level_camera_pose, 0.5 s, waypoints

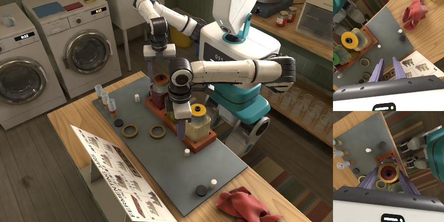R -50 750 922, 0 100 0, 100 0 5, 74. L 23 696 566, 0 100 0, 12 0 -99, 32. Base. Camera 1824, -2 72 69, 100 3 0
R488688481500600500600500505074 L506674392500600500512500401032 B500500500

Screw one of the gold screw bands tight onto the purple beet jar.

R487688481499600500581500441068 L506674392500600500511500401032
